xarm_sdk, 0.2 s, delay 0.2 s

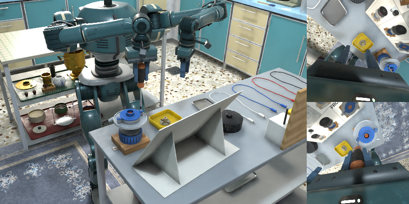R 462 -7 299, 0 0 -100, -8 -100 0, 29. L 391 224 252, 0 -1 -100, 70 -72 1, 47. Base. Camera 1437 -393 822, -78 35 -51, 40 92 2
right.set_servo_cartesian([461.6, -6.7, 298.6, 179.8, 0.0, -4.8])
right.set_gripper_position(224)
left.set_servo_cartesian([391.3, 223.7, 251.8, 179.5, 0.5, 44.3])
left.set_gripper_position(366)
base.move(0.0, 0.0, 0.0)

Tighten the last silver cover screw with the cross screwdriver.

right.set_servo_cartesian([462.0, -4.6, 293.5, 179.9, 0.0, 31.1])
right.set_gripper_position(0)
left.set_servo_cartesian([391.1, 223.8, 251.8, 179.5, 0.5, 44.3])
base.move(-0.2, 0.1, 0.0)
